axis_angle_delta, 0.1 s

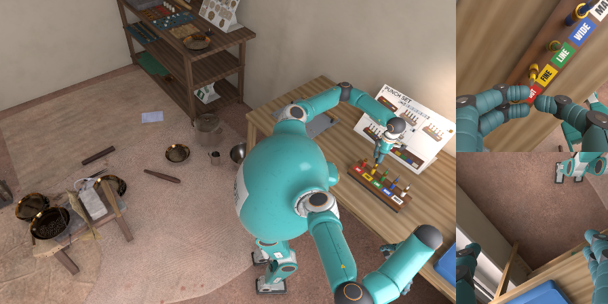R 277 -402 239, 0 0 -100, 0 100 0, 126, tips 0 -75 146, 12 74 147, -12 74 147. L 460 139 162, 3 5 -100, -42 -91 -5, 4, tips 0 11 129, 12 -10 130, -12 -10 131. Base. Camera -325 -768 1306, 5 66 -75, 100 -8 0

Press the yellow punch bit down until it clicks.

right position: 0.0 0.0 0.0
left position: 0.0 0.0 -0.5; rotation: 0.22 0.97 -0.10 0.1; gripper: 0.0; thumb: 0.0 -0.3 0.0; index: 0.0 0.5 0.0; middle: 0.0 0.5 0.0
